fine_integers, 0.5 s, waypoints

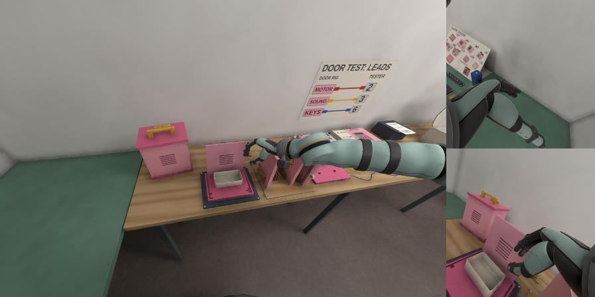R 512 -179 164, 15 45 -88, 92 26 29, 22, tips 13 22 105, 20 57 105, 6 57 105. L 363 440 410, 73 47 -50, 66 -67 33, 81, tips 13 10 103, 18 -89 104, 3 -89 105. Base. Head -10 32. Camera 171 -16 528, 73 -15 -67, -17 -98 3
51176,-17883,16376,-16861,-23844,-6993,2234,1310,2173,10474,1992,5683,10523,558,5650,10503,36291,44023,41047,-23449,-12329,-15173,8060,1269,1027,10333,1784,-8897,10429,340,-8945,10526,0,0,0,-1744,5570

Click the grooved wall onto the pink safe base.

51948,-24814,21399,-12708,-30494,-5337,2300,1305,2107,10440,1994,5678,10525,562,5705,10508,36301,44033,41042,-23456,-12339,-15176,8060,1268,1025,10334,1784,-8896,10429,340,-8945,10527,-5,20,1,-1738,5574
